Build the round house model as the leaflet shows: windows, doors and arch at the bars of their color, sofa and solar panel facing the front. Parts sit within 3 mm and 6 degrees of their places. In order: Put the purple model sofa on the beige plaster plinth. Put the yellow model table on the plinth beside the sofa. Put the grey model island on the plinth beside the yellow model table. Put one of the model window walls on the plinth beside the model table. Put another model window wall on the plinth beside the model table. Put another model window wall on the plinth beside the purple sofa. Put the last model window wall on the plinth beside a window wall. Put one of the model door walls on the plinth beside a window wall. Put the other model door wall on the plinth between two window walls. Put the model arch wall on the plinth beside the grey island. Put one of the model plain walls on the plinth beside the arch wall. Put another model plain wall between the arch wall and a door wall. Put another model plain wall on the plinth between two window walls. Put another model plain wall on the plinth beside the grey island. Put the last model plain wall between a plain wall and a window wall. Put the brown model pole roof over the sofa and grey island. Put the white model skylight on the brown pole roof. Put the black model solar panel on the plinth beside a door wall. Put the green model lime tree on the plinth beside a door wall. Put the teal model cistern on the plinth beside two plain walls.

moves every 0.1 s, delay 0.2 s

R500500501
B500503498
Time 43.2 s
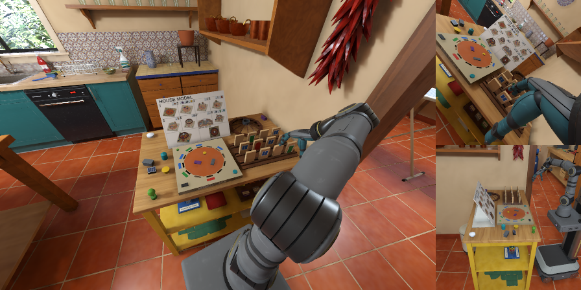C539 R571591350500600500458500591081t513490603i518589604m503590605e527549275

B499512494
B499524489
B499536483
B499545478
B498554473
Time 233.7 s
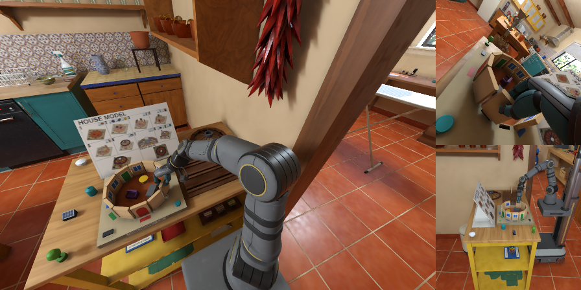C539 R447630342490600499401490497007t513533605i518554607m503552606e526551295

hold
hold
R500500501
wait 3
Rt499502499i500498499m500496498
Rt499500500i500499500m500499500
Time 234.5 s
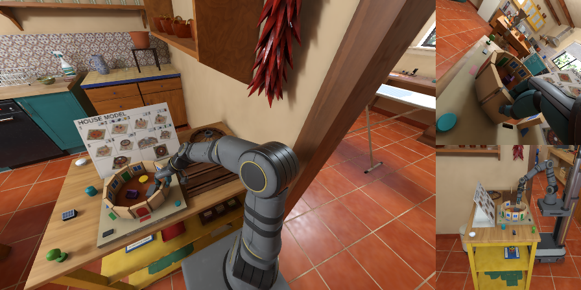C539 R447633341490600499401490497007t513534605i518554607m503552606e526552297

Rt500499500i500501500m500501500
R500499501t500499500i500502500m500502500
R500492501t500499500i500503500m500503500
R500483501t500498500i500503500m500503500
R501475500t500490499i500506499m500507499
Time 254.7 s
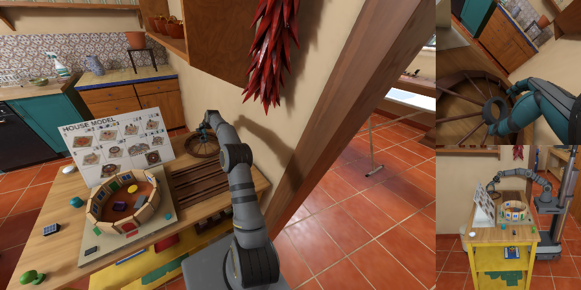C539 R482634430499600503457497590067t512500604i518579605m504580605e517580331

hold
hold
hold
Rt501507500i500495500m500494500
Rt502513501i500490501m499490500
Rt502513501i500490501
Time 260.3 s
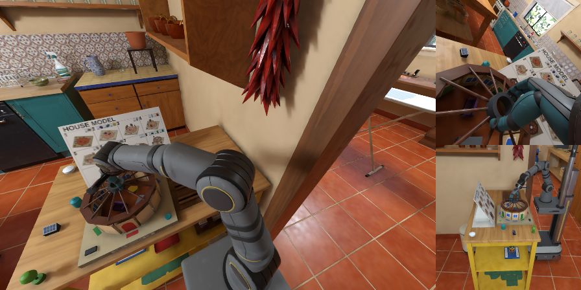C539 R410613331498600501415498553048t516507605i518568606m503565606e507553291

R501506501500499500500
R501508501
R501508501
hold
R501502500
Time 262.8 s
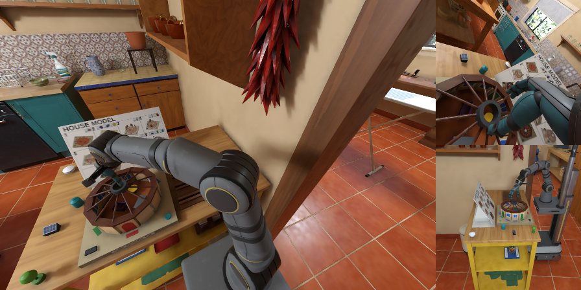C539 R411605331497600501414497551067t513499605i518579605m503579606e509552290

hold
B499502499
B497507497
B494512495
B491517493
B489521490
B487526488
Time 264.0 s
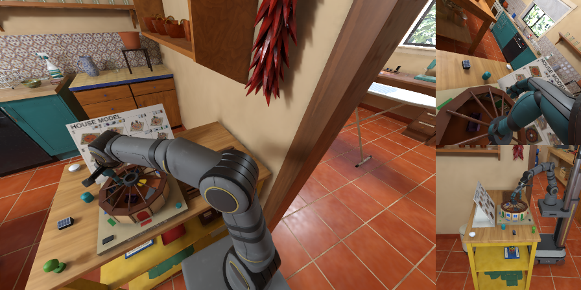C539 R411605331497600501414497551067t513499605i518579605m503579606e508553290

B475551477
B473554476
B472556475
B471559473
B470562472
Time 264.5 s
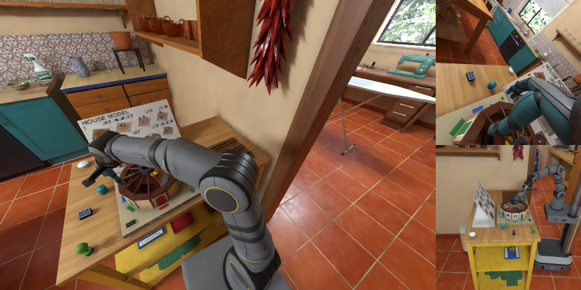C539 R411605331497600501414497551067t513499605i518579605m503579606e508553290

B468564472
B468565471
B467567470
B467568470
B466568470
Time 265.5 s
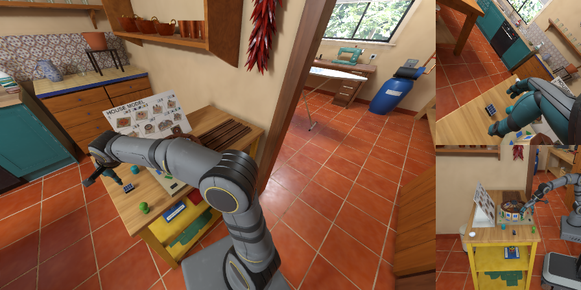C539 R411605331497600501414497551067t513499605i518579605m503579606e510553293

B468564471
B469562472
B470560473
B472558474
B473555475
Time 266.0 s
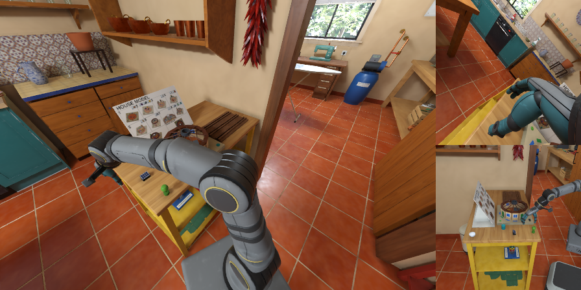C539 R411605331497600501414497551067t513499605i518579605m503579606e510553293

B474552477
B475549478
B477545480
B480541481
B482537483
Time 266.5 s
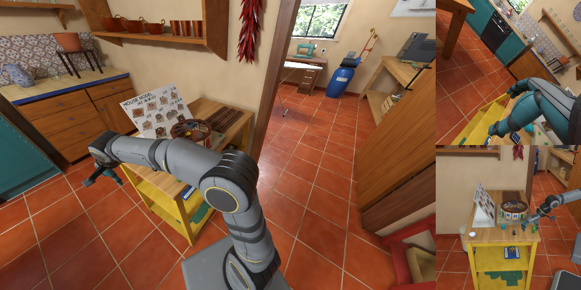C539 R411605331497600501414497551067t513499605i518579605m503579606e509553291

B484533485
B485528488
B488523490
B490518492
B493514493
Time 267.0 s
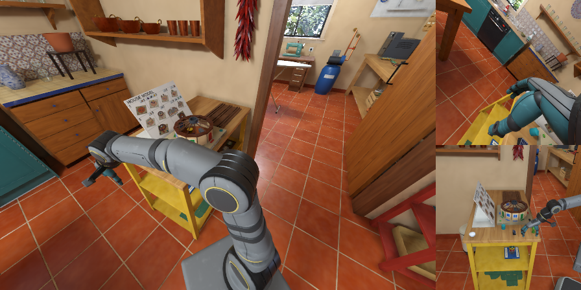C539 R411605331497600501414497551067t513499605i518579605m503579606e509553291

B495509496
B498504498
B500504496
B503510488
B505519479
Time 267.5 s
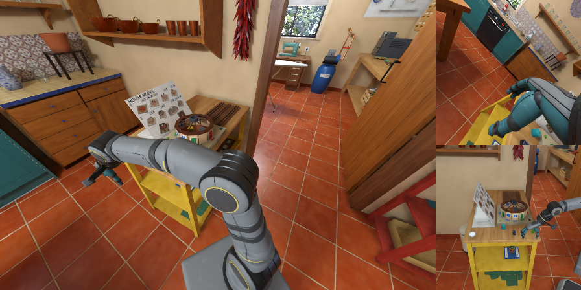C539 R411605331497600501414497551067t513499605i518579605m503579606e509553290

B507528469
B509536459
B511543451
B513550443
B515555437
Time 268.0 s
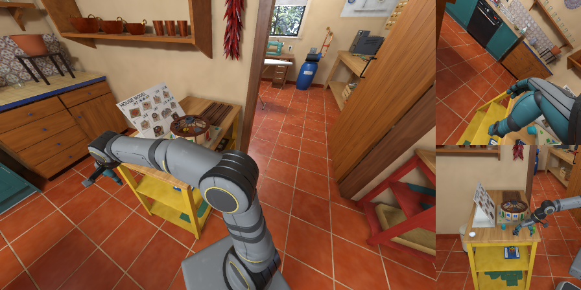C539 R410605331497600501414497551067t513499605i518579605m503579606e510553290

B517560431
B518564426
B519567423
B520568421
B521569420
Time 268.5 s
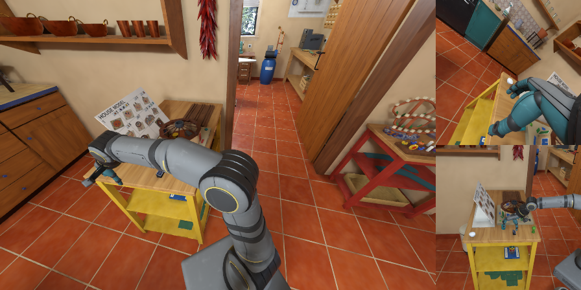C539 R411605331497600501414497551067t513499605i518579605m503579606e511553291

B520568421
B519567423
B519564426
B518560430
B516555436
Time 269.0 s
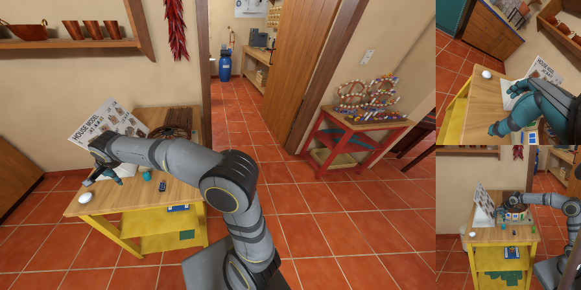C539 R411605331497600501414497551067t513499605i518579605m503579606e509553291

B513550443
B511544450
B509536458
B507528468
B505520478
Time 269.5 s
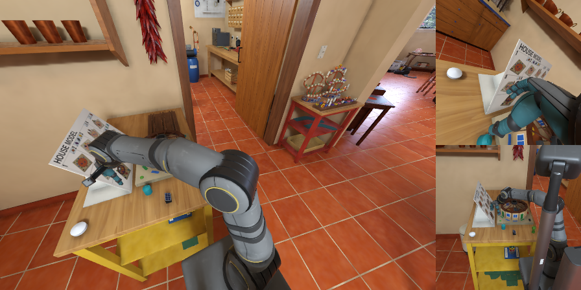C539 R411605331497600501414497551067t513499605i518579605m503579606e510552291

B503511487
hold
hold
hold
hold
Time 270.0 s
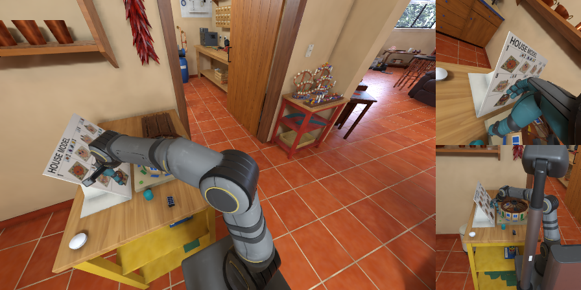C539 R411605331497600501414497551067t513499605i518579605m503579606e509553290

hold
hold
R497491496t500501500i499498500m500498500
R491483490500499500500m500500499
R479485476500498500500t500508501i499495501m500498500
R468494465500498500500t500503500i500498500m500498500
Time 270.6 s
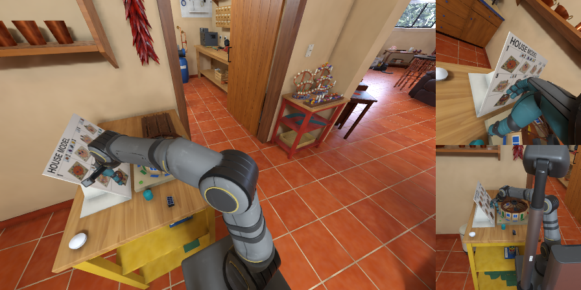C539 R410603330497600501414497551066t513500605i518578605m503578606e508553290

R461505457500497500500t500506500i500496500
R459513455t500498499i500501499
R460519455501497500500t500502500i500499500m500498500
R462524457501497501500t500498500i500502500m500499500
R465531461500497501500t500499500
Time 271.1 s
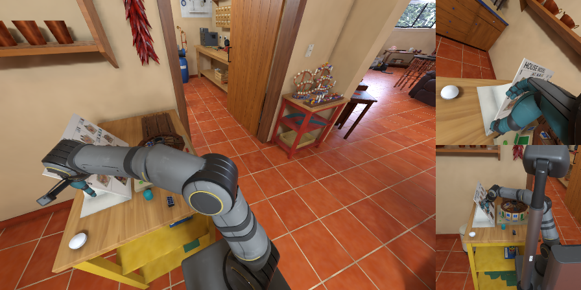C539 R396603316498600501412498548058t513505605i517574605m503576606e499556291

R469539466i500501500
R476549474500498500500
R483554480
R491554489
R496549495
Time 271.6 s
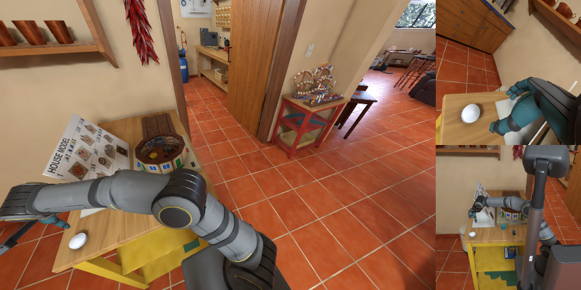C539 R381618299498600501410497544060t513503605i517576605m503575606e485564288

R499536499
R501522501
R501509501
R501502501
hold
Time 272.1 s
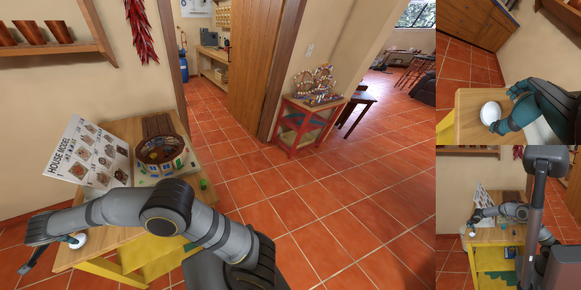C539 R378638295498600502410497544060t513503605i517576605m503575606e479569287

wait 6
R501499501
hold
hold
R501511501
R501522501
R501527501
R501522501
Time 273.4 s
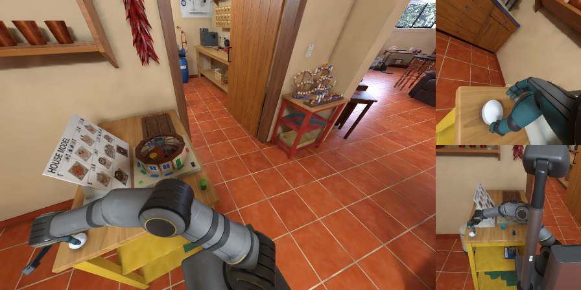C539 R378642296498600502410497544060t513503605i517576605m503575606e478570287

R501512500
hold
R501501501
hold
hold
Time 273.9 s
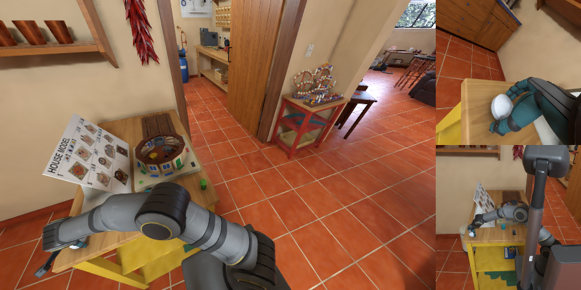C539 R378648296498600502410497544060t513503605i517576605m503575606e477572287

Rt501510500i501494500m500494499
Rm500494500
Rt501510500i501494500
Rt501508500i500494500m500496500
Rt501506500i500495500m500496500
Rt501508500i499494500m500495500
Rt501509500
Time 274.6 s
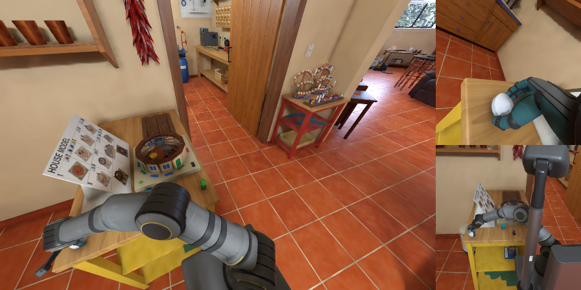C539 R378648296498600502410497544044t514513605i518570606m503569605e477572287

Rm500495500
hold
hold
Rt500509499
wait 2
R502491502
R506481505
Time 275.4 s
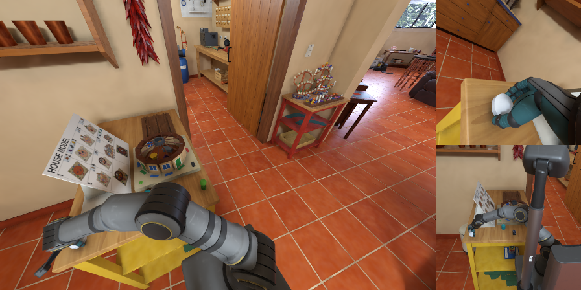C539 R378648296498600502410497544042t514513606i518569606m503567606e477572287

R515470515499502501500
R525464524499505501500
R534461533500507500500
R538461536500507499500
R539462539500508499500
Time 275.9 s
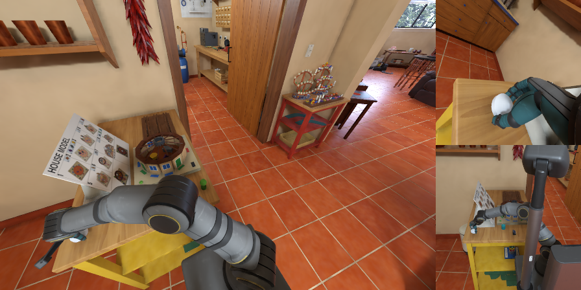C539 R384638301497600501412497547042t514513606i518569606m503567606e486564288

R538464540500509500500
R536466543500511500500
R534468546500512500500
R531471551500514499500
R527475555500515499500
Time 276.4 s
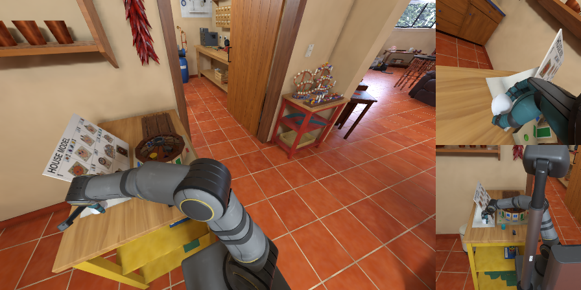C539 R401621319497600502419497559042t514513606i518569606m503567606e501555289

R523478558500513500500
R521480560500511500500
R521482561500509500500
R520483561500508500500
R519484561500508500500
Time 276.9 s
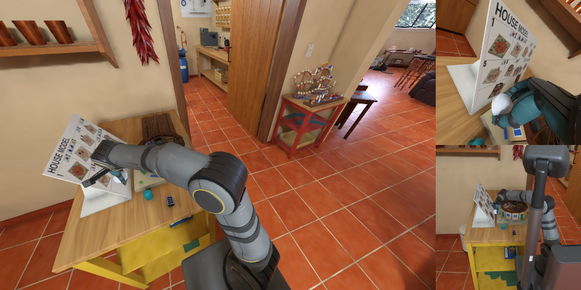C539 R411611341497600502431497573042t514513606i518569606m503567606e504554291

R518485562500508500500
R518488563500509500500
R517491563500510500500
R516495564501512500500
R515499563501512500500
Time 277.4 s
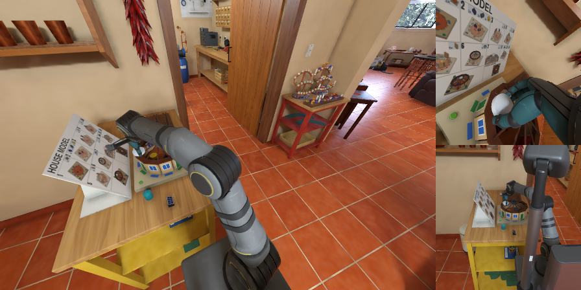C539 R420604369498600502441498581042t514513606i518569606m503567606e501559301

R513507555501511500500
R511514545501510500500
R506516528
R503514513
R501508503
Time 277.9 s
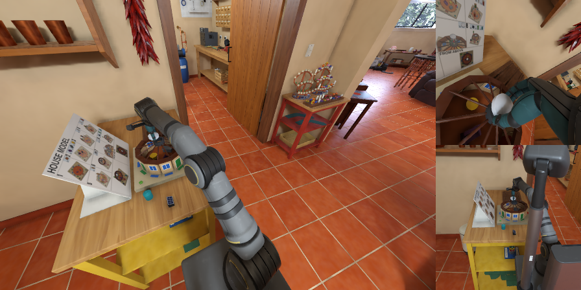C539 R427606395499600502456498590042t514513606i518569606m503567606e494573315

hold
hold
hold
hold
hold
hold
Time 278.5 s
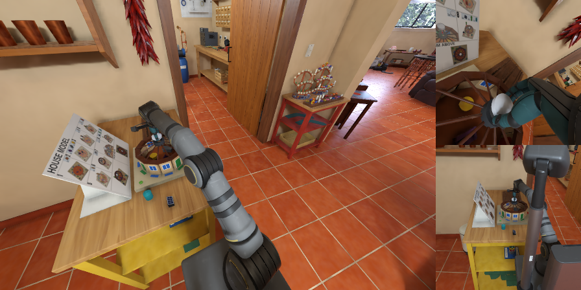C539 R427610398499600503459497591042t514513606i518569606m503567606e493575317

R503500500500501500500
R504501500
R504504500
R502507501
R501509501
R501509500500500499500
R501506500
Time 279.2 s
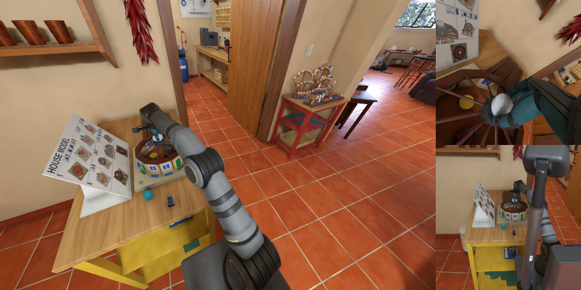C539 R428612398499600503459497591042t514513606i518569606m503567606e494574316

hold
Rt499504499
hold
hold
hold
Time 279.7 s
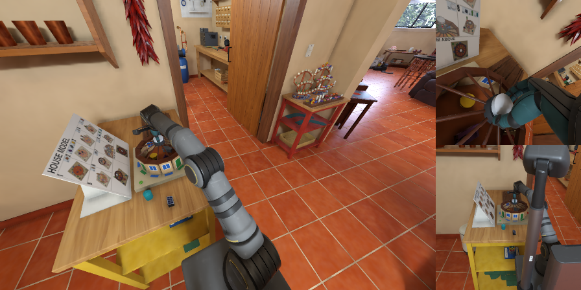C539 R428613398500600503459497591043t514513605i518569606m503567606e494574316

Rt499505499i500496500
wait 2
Rt500503500i500498500m500498500
Rt500500501i499500500m500500501
Rt500499500i500501500m500501500
R501499500t500499500i500502500m500502500
R501493500t500498500i500503500m500503500
R501485500t500497500i500503500m500503500
R501478499t500492500i500507500m500509499
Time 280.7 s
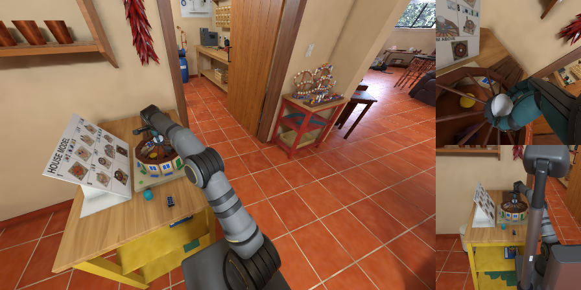C539 R428613398500600503459497591046t514510605i518570606m503568606e494574316

R503474495500502500500t499494500i500505500m500507499
R507476483500506500500
R513482470500512500500i500500499m501501499e515468474
R516496459500516500500
R517509455500519500500
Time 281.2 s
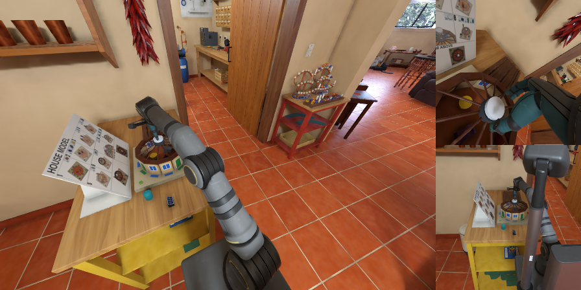C539 R430604394500600503463497593060t513504605i518576606m503576606e494572314

R517517453500520500500
R517520453500520500500
R516521454499520500500
R515522457499519499500
R512522468499515499500
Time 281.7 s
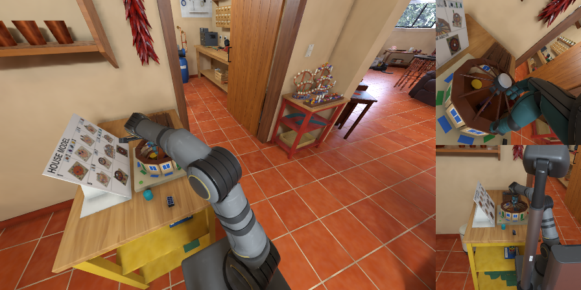C539 R437609374500600504492496600060t513503605i518575605m504576605e501558298

R508519479500509499500
R504512491500504500500
hold
R501501500
hold
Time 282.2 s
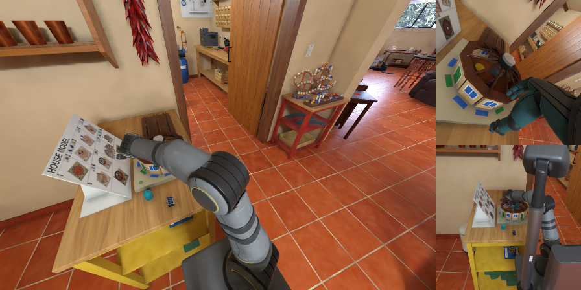C539 R440617362501600503509496600060t513503605i518575605m504576605e504554291

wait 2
B499497504
B498492512
B497486521
B496480530
B495474538
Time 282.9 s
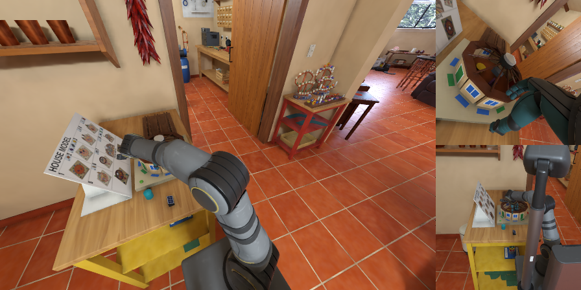C539 R441617362501600503509497600060t513503605i518575605m504576605e505554291

B494468546
B493464553
B492459560
B492455566
B492452571
